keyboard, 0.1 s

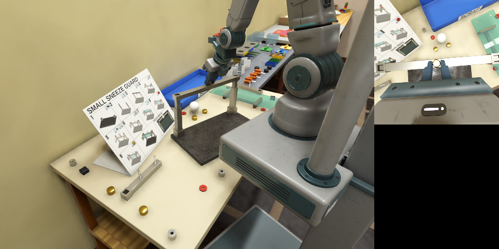R 87 394 901, -28 88 39, 82 1 57, 20. Base. Camera 630, -1 56 83, 100 2 0

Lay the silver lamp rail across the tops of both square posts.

> f8 x20
